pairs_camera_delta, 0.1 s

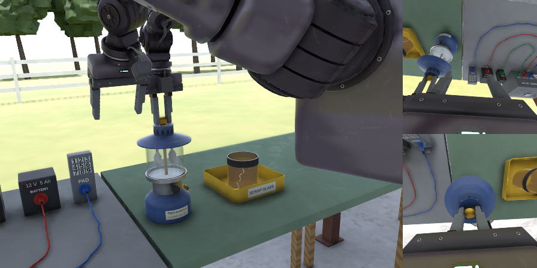R -105 -40 876, 4 97 24, 86 -16 49, 23. L -175 -51 681, -20 76 62, -86 16 -48, 78. Base. Camera 452, -4 -97 -25

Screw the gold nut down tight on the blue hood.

R: position x=+0 y=+1 z=+0 rotation rx=+1.2 ry=+26.8 rz=+6.5 grip=-11 | L: position x=+0 y=+0 z=+0 | base forward=+0 left=+0 turn_left=+0.0
